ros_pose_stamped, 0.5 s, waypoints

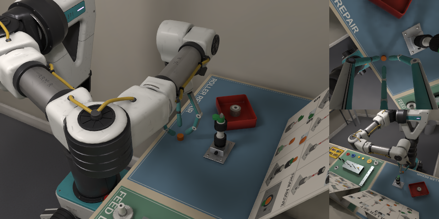R 388 8 821, 0 0 -100, 47 -88 0, 32, tips 0 -22 199, 19 11 199, -20 11 199. Camera 705 -646 1476, -38 68 -62, 90 44 -7
pose: {position: {x: 0.3883, y: 0.0078, z: 0.8208}, orientation: {x: -0.971, y: -0.240, z: 0.000, w: 0.001}}
gripper: {position: 0.0315}
thumb: {thumb_x: 0.0000, thumb_y: -0.0220, thumb_z: 0.1990}
index: {index_x: 0.0190, index_y: 0.0112, index_z: 0.1991}
middle: {middle_x: -0.0196, middle_y: 0.0110, middle_z: 0.1995}

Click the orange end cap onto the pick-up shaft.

pose: {position: {x: 0.3862, y: 0.0094, z: 0.7924}, orientation: {x: -0.971, y: -0.241, z: 0.000, w: 0.001}}
thumb: {thumb_x: 0.0000, thumb_y: -0.0220, thumb_z: 0.1989}
index: {index_x: 0.0186, index_y: 0.0108, index_z: 0.1990}
middle: {middle_x: -0.0192, middle_y: 0.0105, middle_z: 0.1994}
